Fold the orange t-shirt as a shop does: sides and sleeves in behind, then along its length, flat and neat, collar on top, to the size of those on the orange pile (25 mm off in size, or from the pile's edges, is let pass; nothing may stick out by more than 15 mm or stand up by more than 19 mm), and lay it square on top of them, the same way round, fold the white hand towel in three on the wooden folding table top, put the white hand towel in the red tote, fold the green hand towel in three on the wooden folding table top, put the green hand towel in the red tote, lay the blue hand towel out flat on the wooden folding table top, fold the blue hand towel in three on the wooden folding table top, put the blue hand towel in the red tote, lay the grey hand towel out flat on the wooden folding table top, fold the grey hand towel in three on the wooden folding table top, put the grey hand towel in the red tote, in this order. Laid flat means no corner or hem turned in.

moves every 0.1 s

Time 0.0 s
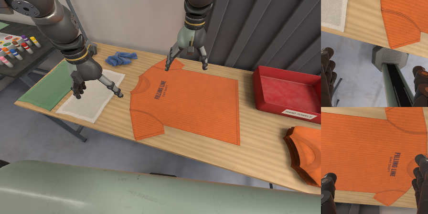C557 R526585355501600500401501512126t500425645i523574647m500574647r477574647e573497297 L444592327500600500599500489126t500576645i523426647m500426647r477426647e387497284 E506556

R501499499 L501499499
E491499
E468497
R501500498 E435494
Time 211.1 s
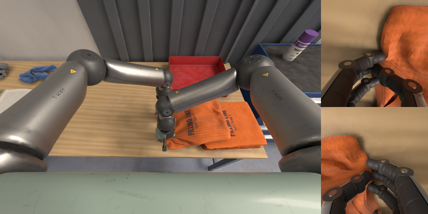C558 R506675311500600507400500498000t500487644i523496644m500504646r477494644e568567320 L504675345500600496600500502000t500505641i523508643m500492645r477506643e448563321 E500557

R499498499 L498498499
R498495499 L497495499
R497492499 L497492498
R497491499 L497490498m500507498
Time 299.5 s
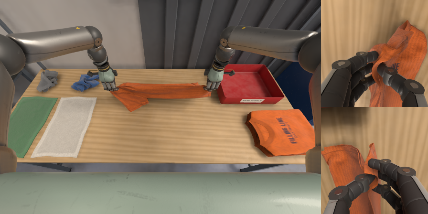C558 R572647377500600500500500400001t500493645i523499644m500511647r477499644e596545313 L430647378500600500500500600002t500513645i523497646m500494648r477500647e404547314 E500557

hold
hold
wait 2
L499499498
R502499498 L498499498
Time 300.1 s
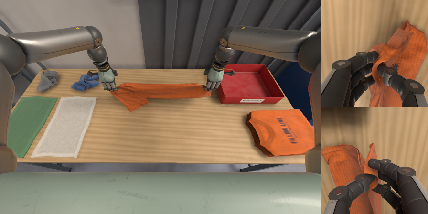C558 R572647377500600500500500400001t500493645i523499644m500511647r477499644e596545313 L430648378500600500500500600002t500513645i523497646m500494648r477500647e404547314 E500557

R503499498 L497499498
R503499499 L497498499
R503499499 L497498499
R504499498 L496499498
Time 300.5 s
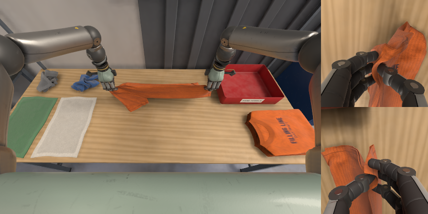C558 R573647377500600500500500400001t500493645i523499644m500511647r477499644e596545313 L429647378500600500500500600002t500513645i523497646m500494648r477500647e403547314 E500557

R504499498 L496499498
R499499499 L501499498
hold
R499499498
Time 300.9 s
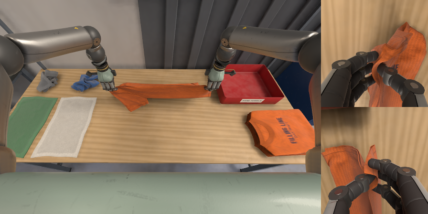C558 R573647378500600500500500400001t500493645i523499644m500511647r477499644e596545313 L429647378500600500500500600002t500513645i523497646m500494648r477500647e403547314 E500557

hold
hold
hold
hold
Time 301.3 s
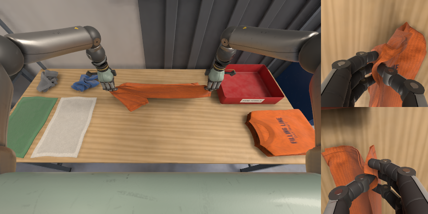C558 R573647377500600500500500400001t500493645i523499644m500511647r477499644e597545313 L429647378500600500500500600002t500513645i523497646m500494648r477500647e403547313 E500557

R500489495 L500489496499500500500
R500479492499500500500 L500480493
R501474491 L499473491499500500500
R501472490498500500500 L499472489498500500500
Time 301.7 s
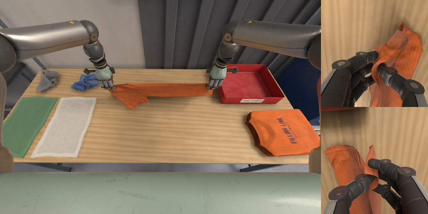C558 R573642375500600499500499400001t500493645i523499644m500511647r477499644e599541311 L429642376500600499500501600002t500513645i523497646m500494648r477500647e401543312 E500557

R501469489497500500500 L499470490498500500500e502480499
R500469489 L499469490497500500500e503476498
R500468490498500500500e497477497 L499467490497500500500e505473498
R500467489497500500500e494474498 L500467489e504474496
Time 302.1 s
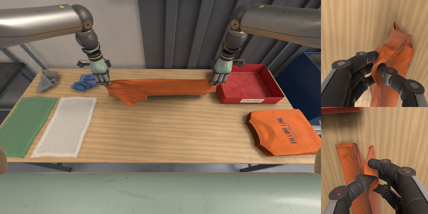C558 R573628371500600496500496400001t500493645i523499644m500511648r477499644e601533309 L428627372500600495500505600002t500513645i523497646m500494648r477500647e400533310 E500557

R500465489497500499500e493472497 L500466488498501500500e505472495
R501467487497500500500e495476496 L499467487497500500500e506476496
R501467487498500500500e496478494 L499467488497500500500e506478496
R501468486498500500500e494476493 L499468487497500500500e506477494
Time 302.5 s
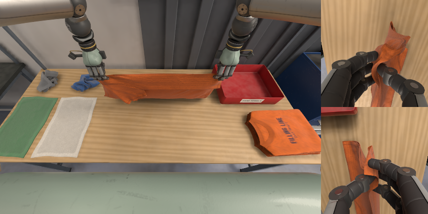C558 R574613367500600492500492400001t500493645i523499644m500511648r477499644e601521305 L428613367500600491500509600002t500513645i523497646m500494648r477500647e400521307 E500557

R501468485497500500500e493475493 L500468485497500500500e506475492
R500469483497500500500e493475492 L500469483e506474491
R500470481497500500500e495478491 L499470481497500500500e504478491
R500471480497500500500e496479490 L499471480497500500500e505479490
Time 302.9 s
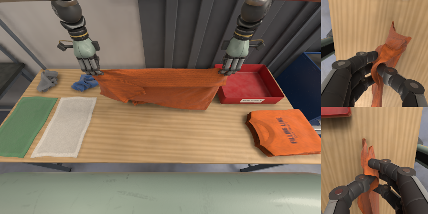C558 R574601361500599489500489401001t500493645i523499644m500511648r477499644e600510300 L428601362500599489501511599002t500513645i523497646m500494648r477500647e400510301 E500557

R501471480497500500500e495478489 L499471480497500500500e505477489
R500472480497500500500e493476488 L500471480497500500500e507476488
R500472479497500499500e492476487 L500472479497500500500e508477487
R500472479497500499500e493480487 L499472479497500500500e507480487
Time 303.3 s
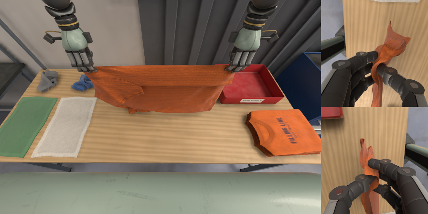C558 R574588351500599484500484401001t500493645i523499644m500511648r477499644e599499293 L428588352500599484501516599002t500513645i523497646m500494648r477500647e401499295 E500557

R500471479497500500500e492479486 L499471479497500500500e509478486
R500471479497500500500e491478486 L500472479497500501500e510479486
R501472479497500500500e490480486 L500472479497500501500t500484493e510480487
R501473478497500500500e488479484 L500472479497500500500e512479485
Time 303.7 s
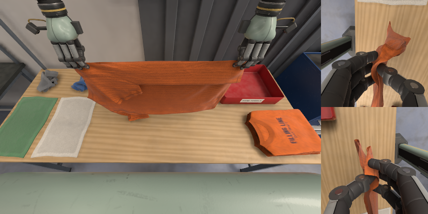C558 R574576343500598480500480402001t500493645i523499644m500511648r477499644e597490286 L428576344500598480501520598002t500513645i523497646m500494648r477500647e403490287 E500557

R501474478497500500500e489481485 L499474478497500500500e511481485
R500475477497500500500 L499476477497500500500
R500479475497500500500 L500479475497500500500
R500483473497500500500 L500483473497500500500
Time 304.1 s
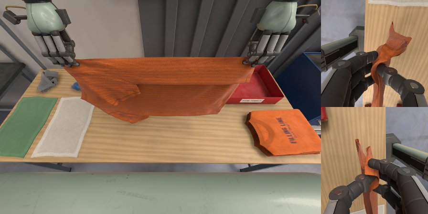C558 R573566335500597477500477403001t500493645i523499644m500511648r477499644e596483278 L428566335500597477501523597002t500513645i523497646m500494648r477500647e405483279 E500557

R500488471497500500500 L499487471497500500500
R500492469e506494483 L500491469e495493483
R500495467498500500500e508495480 L500494467498500501500e493494481
R501496465498500500500e509496481 L499496465497500500500e491496482
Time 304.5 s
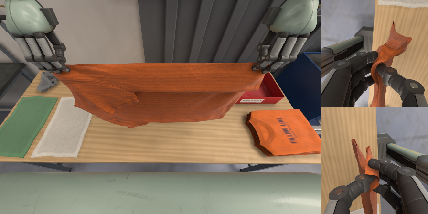C558 R573561320500596473500473404001t500493645i523499644m500511648r477499644e600480269 L428561321500596473500527596002t500513645i523497646m500494648r477500647e401480270 E500557

R501498465497500500500e510498482 L499498465497500500500e489498481
R500499466e510499482 L499499466498500500500e489499481
R499499468498500500500e510500483 L500499468498500500500e490499482
R499499470498500500500e508500485 L500498470497500500500e492499484
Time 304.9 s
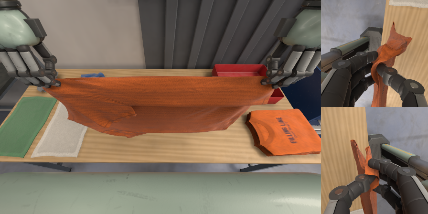C558 R573561308500596471499471404001t500493645i523499644m500511648r477499644e605480259 L428560309500595470501530595002t500513645i523497646m500493648r477500647e395479261 E500557

R500499474498500500500e506500487 L500499473e493500486
R501500485 L500500477
R500500495 L500500486499500500500
hold
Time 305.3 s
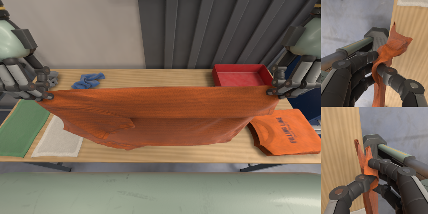C558 R573561300500595469499469405001t500493645i523499644m500511648r477499644e608480256 L428560298500595468500532595002t500513645i523497646m500493648r477500647e391480256 E500557

hold
hold
hold
hold
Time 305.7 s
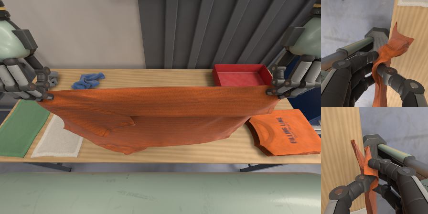C558 R573561300500595469500469405001t500493645i523499644m500512648r477499644e608480255 L428560298500594467500533594002t500513645i523497646m500493648r477500647e392480255 E500557

hold
hold
hold
hold
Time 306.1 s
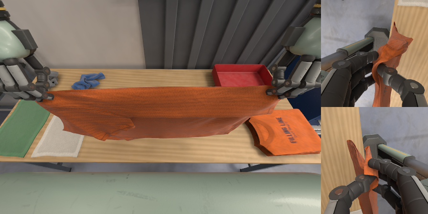C558 R573561300500595469500469405001t500493645i523499644m500512648r477499644e608480255 L428560298500595467500533595002t500513645i523497646m500493648r477500647e392480256 E500557

R501502502 L500502504
R501504505 L500504508
R501506509500499499500 L500507512501500501500
R501508512 L500509515
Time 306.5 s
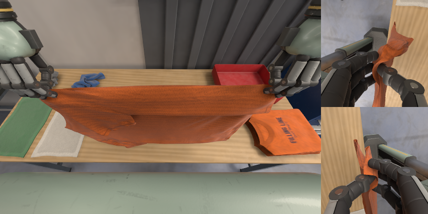C558 R573563302500595469500469405001t500493645i523499644m500512648r477499644e607480258 L428562302500595468500532595002t500513645i523497646m500493648r477500647e392480259 E500557

R500510513500500500500 L500510516501500500500
R500511514 L500511516501500500500
R501511515501500500500 L500511516502500500500
R500511516502500500500 L500511516
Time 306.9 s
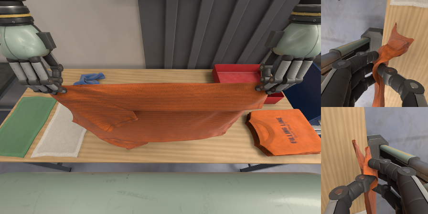C558 R573567309500595468500468405001t500493645i523499644m500512648r477499644e606482264 L428567309500595469500531595002t500513645i523497646m500493648r477500647e394482265 E500557

R500512515 L500511516502500500500
R500512516 L500512516
R501512517502500500500 L499512516502500500500
R500511517 L499512516502500500500
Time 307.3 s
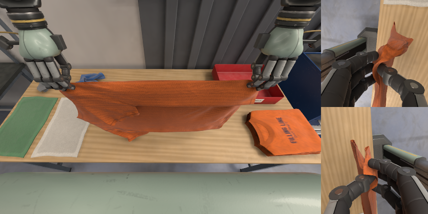C558 R573572316500595470500470405001t500493645i523499644m500512648r477499644e604484271 L428572316499595470500530595002t500513645i523497646m500493648r477500647e395484272 E500557

R500511516502500500500 L500511516502500500500
R500511516503500500500 L500511516502500500500
R500511516 L500511517502500500500
R501511516502500500500 L500511516502500500500
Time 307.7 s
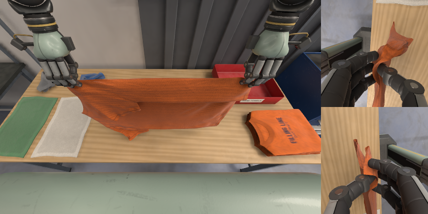C558 R573578324500596473500473404001t500493645i523499644m500512648r477499644e603487277 L428578325500596473501527596002t500513645i523497646m500493648r477500647e396487278 E500557

R501511516502500500500 L500511516502500500500
R500511516502500500500 L500511517503500500500
R500511516502500500500 L499511516
R500511516503500500500 L499511516502500500500
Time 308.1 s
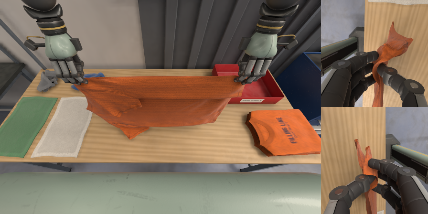C558 R573583331500597474500474403001t500493645i523499644m500511648r477499644e601490282 L428583332500597475501525597002t500513645i523497646m500493648r477500647e398490283 E500557

R500511516 L500511516502500500500e502512516
R500511516502501500500e495511516 L500511516502500500500e502513516
R500512517502501500500e498515517 L500511517502500500500
R500511517502500500500e497513516 L500511517502500500500
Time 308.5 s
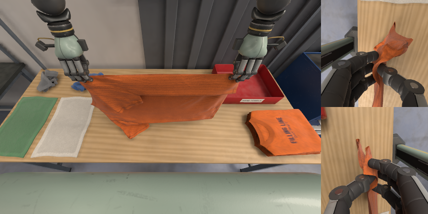C558 R573589340500597478500478403001t500493645i523499644m500511648r477499644e600494288 L428589341500597478501522597002t500513645i523498646m500493648r477500647e400494289 E500557

R501511516502500500500 L500511516503500500500
R500511516502500500500 L499511516e504512514
R500511515502500500500e495513515 L499511515502499500500e503516516
R500511516503500500500e497516515 L500511516502500500500e504515515
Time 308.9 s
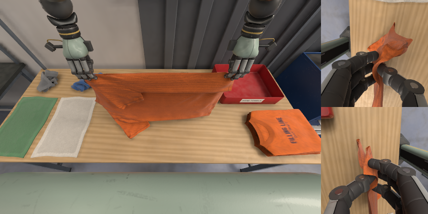C558 R573594348500598480500480402001t500493645i523499644m500511648r477499644e598499294 L428594348500598480501520598002t500513645i523498646m500493648r477500647e401499295 E500557

R500512516e496515515 L500512516502500500500
R501512515502500500500 L500512516502500500500
R501512515502500500500 L500512515502500500500
R500513515502500500500 L500512514502500500500e507514513
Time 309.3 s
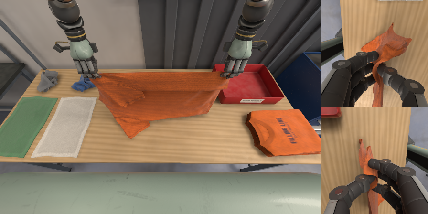C558 R573600355500598482500482402001t500493645i523499644m500511648r477499644e597504299 L428600356500598483501517598002t500513645i523498646m500493648r477500647e404504299 E500557

R500513515502500500500e492515514 L500512515502500500500e505518514
R500512515502500500500e494518514 L499513515503500500500
R500513515502500500500e493517513 L499513515
R500513514502500500500 L500513515502499501500
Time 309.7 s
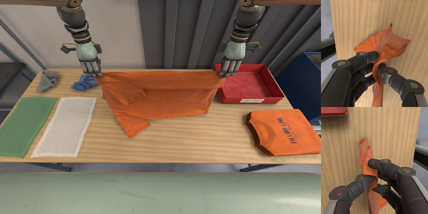C558 R573606363500599485500485401001t500493645i523499644m500511648r477499644e594510304 L428606363500599485501515599002t500513645i523498646m500494648r477500647e406510304 E500557

R501513514502500499500 L500513515502500500500e509516513
R501513515503500499500e490516513 L500513515502500500500e507519513
R500512515e492520513 L499513514502500500500e509518512
R500513514502500500500 L500513515502500500500
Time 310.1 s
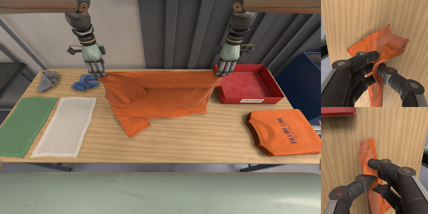C558 R574612370501599488500488401001t500493645i523499644m500511648r477499644e591517308 L428612370500599488501512599002t500513645i523498646m500494648r477500647e409516309 E500557

R500513514502500500500 L500512515502500500500
R500513515502500500500 L500512514502500500500
R500512514502500500500 L499512513502500500500e511520511
R500511513502500500500e489520510 L500512513502500500500e511521511
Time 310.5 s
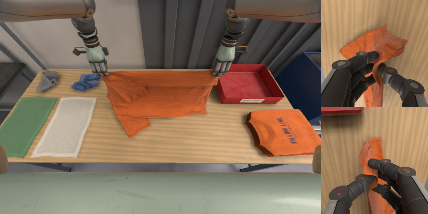C558 R573618377501599490501490401001t500493645i523499644m500511648r477499644e586522312 L428618377500599490501510599002t500513645i523498646m500494648r477500647e413522313 E500557

R500510511 L499510511502499500500
R500508508501501500500 L500507509
R501504503 L500504504501500501500
R501500499501500500500 L500500499
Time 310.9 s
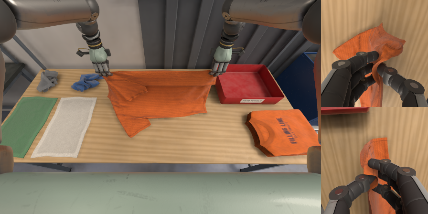C558 R573622381501600491500491400001t500493645i523499644m500511648r477499644e584528314 L428622382500600491500509600002t500513645i523498646m500494648r477500647e416527315 E500557

hold
hold
hold
hold
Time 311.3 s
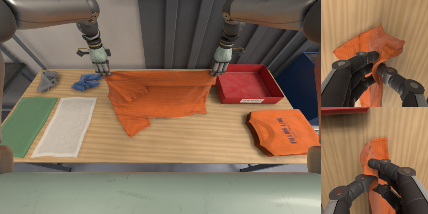C558 R573622381500600492500492400001t500493645i523499644m500511648r477499644e584527315 L428622382499600492500508600002t500513645i523498646m500494648r477500647e416527316 E500557

hold
hold
hold
hold
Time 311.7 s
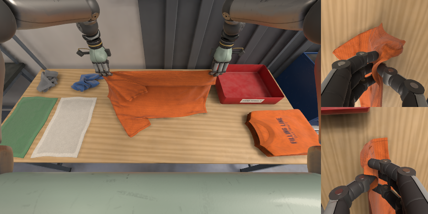C558 R573622381501600492500492400001t500493645i523499644m500511648r477499644e584527315 L428622382499600492500508600002t500513645i523498646m500494648r477500647e416527315 E500557

hold
R501493492 L499494492
R501488485499500500500 L499488485499500500500
R501483480 L499483480
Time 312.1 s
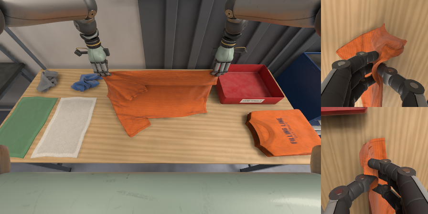C558 R573619377501600491500491400001t500493645i523499644m500511648r477499644e587525313 L428619378499600491501509600002t500513645i523498646m500494648r477500647e413524313 E500557

R500481477498500500500 L500482477498500499500
R500480475497501500500 L500481475497500499500
R500480475 L499480475
R500479475498500500500 L499479475498500500500
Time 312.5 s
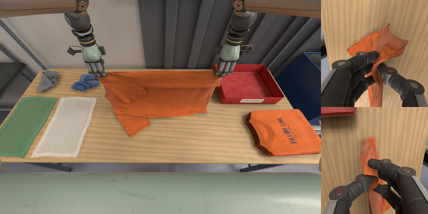C558 R573611368500599488500488401001t500493645i523499644m500512648r477499644e594519308 L428611368500599488501512599002t500513645i523498646m500494648r477500647e406518308 E500557

R500479474497500500500 L500479474497500500500
R500479474497500500500 L500479474
R501479475497500500500e504481487 L500479475497500500500e495484488
R500478475e503480487 L500479474497500500500e499480488
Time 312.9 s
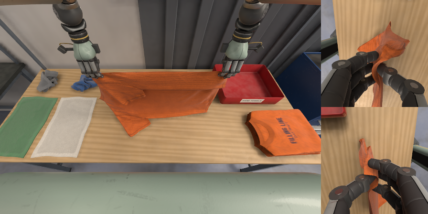C558 R573603359500599485500485401001t500493645i523499644m500512648r477499644e599511302 L428603359500599485501515599002t500513645i523498646m500494648r477500647e400512302 E500557

R500478474498500500500e505484487 L499479474497499500500e497483487
R501479474497501500500e502482486 L499479474497500500500e496485487
R501479475497501500500e500482487 L500480475497500500500e499482487
R500479475497500500500e503485487 L499479475e499482486
